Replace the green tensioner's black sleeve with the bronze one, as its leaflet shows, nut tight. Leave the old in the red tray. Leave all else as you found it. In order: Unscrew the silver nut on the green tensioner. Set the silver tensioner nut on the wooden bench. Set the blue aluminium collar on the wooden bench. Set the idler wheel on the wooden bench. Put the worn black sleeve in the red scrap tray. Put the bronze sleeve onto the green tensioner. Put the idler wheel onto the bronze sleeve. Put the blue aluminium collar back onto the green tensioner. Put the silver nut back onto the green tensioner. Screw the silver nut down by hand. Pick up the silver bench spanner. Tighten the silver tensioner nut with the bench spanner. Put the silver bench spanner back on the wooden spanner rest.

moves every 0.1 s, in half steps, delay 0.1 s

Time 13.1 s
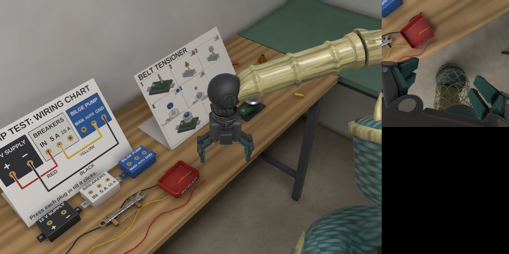C544 R515708435500600500600500499112e633629443

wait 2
R499500504502502501500
R497504512503504503500
R495506517507506506500
R495508526508510507500e505486491
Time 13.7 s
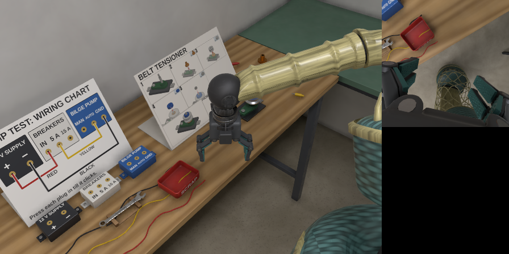C544 R514708436498600502600502497112e633628443

R492508533512512510500e504478487
R491508539515514513500e506480487
R491508545517516513500e508478486
R492508554518518516500e509474482
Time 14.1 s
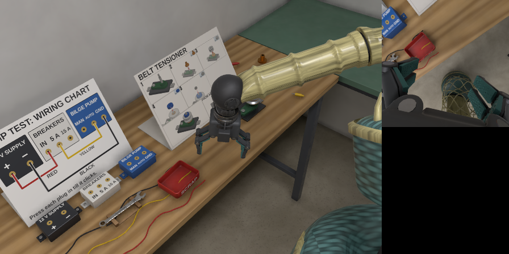C544 R512710444492599512599510488112e634625441

R491504558519518520500e512472481
R492502562520518523500e513470479
R494498569520518523500e514466475
R498494570520516525500e514466473
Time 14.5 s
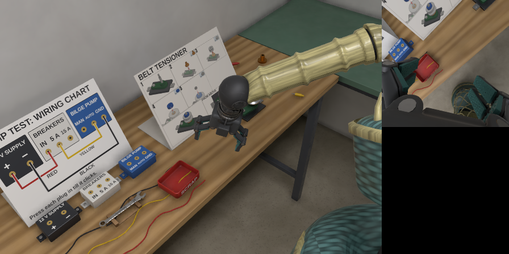C544 R511711457480594527594526477112e636620437

R500488571521514529500e517462470
R504482570520512531500e518460468
R507478567518510530500e519460464
R511476562516508532500e518460461
